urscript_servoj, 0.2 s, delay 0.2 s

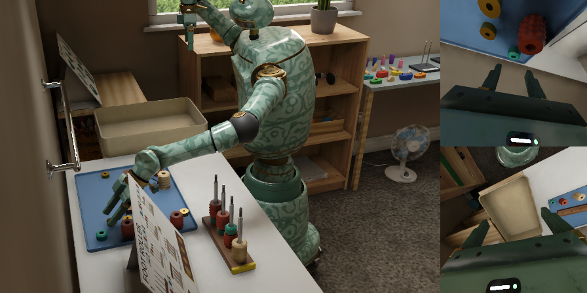R joints 143 31 -82 110 -93 129 -140, 352 -101 411, 1 -1 -100, -1 100 -1, 110. L joints 96 65 -102 70 79 -41 48, 661 561 82, 63 19 -75, -30 95 0, 51. Torso joints 232. Base. Camera 522 1743 933, -14 -87 -47, -99 16 1
servoj([2.5043, 0.5341, -1.4385, 1.9135, -1.6260, 2.2484, -2.4496]) # right
rq_move(0) # right
servoj([1.6766, 1.1403, -1.7788, 1.2250, 1.3859, -0.7202, 0.8428]) # left
rq_move(138) # left
set_torso([0.232])
set_base([0.000, 0.000, 0.0000])

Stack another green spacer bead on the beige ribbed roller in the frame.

servoj([1.5979, 0.9981, -1.7576, 0.9841, 1.4652, -0.6305, 0.7043]) # left
set_base([0.000, 0.000, -0.0001])
